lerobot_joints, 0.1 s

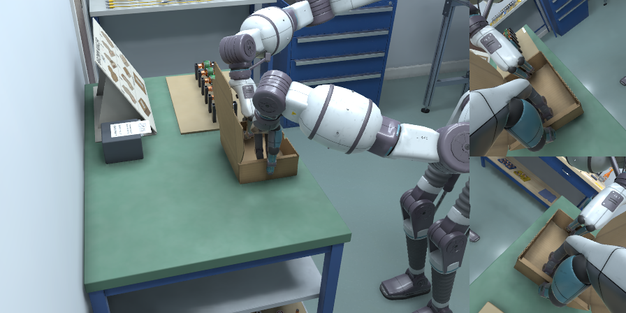R joints 73 32 -70 77 84 -74 -55, 734 -118 916, 4 -24 -97, -4 97 -24, 4, tips 25 39 153, 33 63 152, 9 63 152. L joints 56 18 -36 77 57 -94 -58, 739 84 921, 4 25 -97, 1 97 25, 4, tips 22 -39 153, 33 -63 153, 8 -63 153. Torso joints 553. Base. Camera 1107 1102 1656, -22 -81 -55, -96 26 0
{"right_j1.pos": 72.8, "right_j2.pos": 32.5, "right_j3.pos": -69.8, "right_j4.pos": 77.4, "right_j5.pos": 84.3, "right_j6.pos": -74.0, "right_j7.pos": -55.1, "right_grip.pos": 3, "right_thumb_x.pos": 25.5, "right_thumb_y.pos": 39.3, "right_thumb_z.pos": 153.0, "right_index_x.pos": 33.1, "right_index_y.pos": 63.5, "right_index_z.pos": 151.8, "right_middle_x.pos": 8.5, "right_middle_y.pos": 63.0, "right_middle_z.pos": 151.6, "left_j1.pos": 56.3, "left_j2.pos": 17.7, "left_j3.pos": -36.3, "left_j4.pos": 76.8, "left_j5.pos": 57.0, "left_j6.pos": -93.8, "left_j7.pos": -58.1, "left_grip.pos": 3, "left_thumb_x.pos": 21.7, "left_thumb_y.pos": -38.6, "left_thumb_z.pos": 152.7, "left_index_x.pos": 32.7, "left_index_y.pos": -63.3, "left_index_z.pos": 152.8, "left_middle_x.pos": 7.9, "left_middle_y.pos": -63.0, "left_middle_z.pos": 153.4, "t1.pos": 553.1, "forward.pos": 0.0, "left.pos": 0.0, "turn_left.pos": 0.0}

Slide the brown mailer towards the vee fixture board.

{"right_j1.pos": 72.9, "right_j2.pos": 32.0, "right_j3.pos": -70.0, "right_j4.pos": 76.1, "right_j5.pos": 84.1, "right_j6.pos": -74.1, "right_j7.pos": -56.4, "right_grip.pos": 0, "right_thumb_x.pos": 24.9, "right_thumb_y.pos": 73.3, "right_thumb_z.pos": 139.4, "right_index_x.pos": 30.7, "right_index_y.pos": 53.1, "right_index_z.pos": 147.4, "right_middle_x.pos": 7.6, "right_middle_y.pos": 54.0, "right_middle_z.pos": 146.5, "left_j1.pos": 56.7, "left_j2.pos": 17.2, "left_j3.pos": -36.8, "left_j4.pos": 75.9, "left_j5.pos": 56.2, "left_j6.pos": -93.2, "left_j7.pos": -58.0, "left_grip.pos": 0, "left_thumb_x.pos": 21.7, "left_thumb_y.pos": -70.5, "left_thumb_z.pos": 140.7, "left_index_x.pos": 30.3, "left_index_y.pos": -51.6, "left_index_z.pos": 147.7, "left_middle_x.pos": 7.2, "left_middle_y.pos": -50.0, "left_middle_z.pos": 145.4, "t1.pos": 552.8, "forward.pos": -0.1, "left.pos": 0.0, "turn_left.pos": 0.0}
